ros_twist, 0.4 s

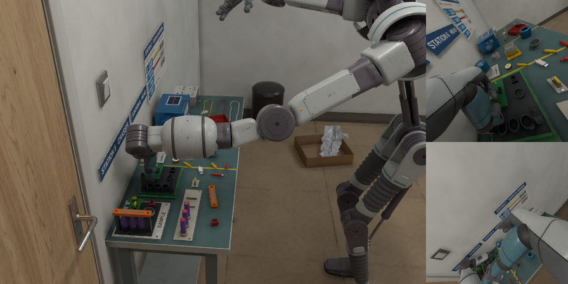R 604 24 1372, 46 73 -51, 70 -65 -30, 119, tips 21 -14 152, 30 130 154, 6 130 155. L 882 299 836, 0 1 -100, -18 98 1, 3, tips 25 -41 133, 27 -73 135, 9 -54 83. Base. Camera 504 1614 1807, 10 -85 -52, -99 -11 -1

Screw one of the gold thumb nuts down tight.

right_twist: {linear: {x: 0.000, y: 0.000, z: 0.000}, angular: {x: 0.00, y: 0.00, z: 0.00}}
right_gripper: {position: 0.119}
right_thumb: {thumb_x: 0.000, thumb_y: 0.000, thumb_z: 0.000}
right_index: {index_x: 0.000, index_y: 0.000, index_z: 0.000}
right_middle: {middle_x: 0.000, middle_y: 0.000, middle_z: 0.000}
left_twist: {linear: {x: -0.001, y: 0.003, z: 0.005}, angular: {x: -0.01, y: 0.00, z: 1.46}}
left_gripper: {position: 0.013}
left_thumb: {thumb_x: 0.000, thumb_y: 0.017, thumb_z: 0.000}
left_index: {index_x: -0.003, index_y: -0.022, index_z: -0.001}
left_middle: {middle_x: 0.000, middle_y: 0.000, middle_z: 0.007}
cmd_vel: {linear: {x: 0.000, y: 0.000}, angular: {z: 0.000}}
